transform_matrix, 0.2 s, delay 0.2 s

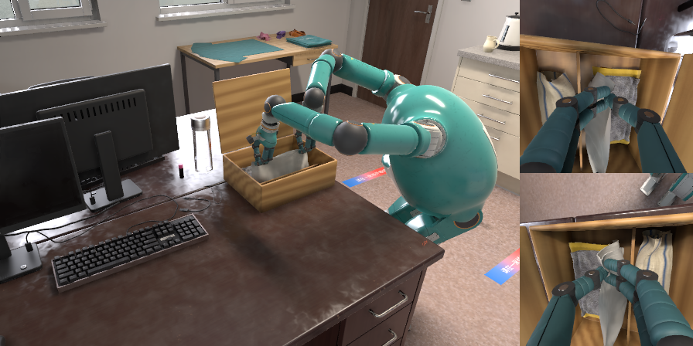R 470 70 123, 12 -26 -96, -64 72 -28, 0, tips 0 -6 145, 12 5 146, -12 3 146. L 621 197 127, 24 -16 -96, 63 -72 28, 0, tips 0 5 145, 12 -3 146, -12 -4 147. Base. Camera 462 1430 810, 11 -85 -51, -99 -13 1
right matrix: -0.761 -0.637 0.121 0.470 -0.644 0.719 -0.261 0.070 0.079 -0.277 -0.958 0.123; gripper: 0.000; thumb: 0.000 -0.006 0.145; index: 0.012 0.005 0.146; middle: -0.012 0.003 0.146
left matrix: 0.734 0.635 0.242 0.621 0.675 -0.721 -0.157 0.197 0.075 0.279 -0.957 0.127; gripper: 0.000; thumb: 0.000 0.005 0.145; index: 0.012 -0.003 0.146; middle: -0.012 -0.004 0.147
base: 0.000 0.000 0.000

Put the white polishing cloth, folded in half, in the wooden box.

right matrix: -0.763 -0.626 0.158 0.487 -0.641 0.702 -0.310 0.051 0.083 -0.338 -0.937 0.103; thumb: 0.000 0.010 0.137; index: 0.012 -0.009 0.140; middle: -0.012 -0.009 0.140
left matrix: 0.729 0.617 0.295 0.638 0.678 -0.709 -0.193 0.178 0.090 0.341 -0.936 0.107; thumb: 0.000 -0.010 0.137; index: 0.012 0.007 0.140; middle: -0.012 0.011 0.140
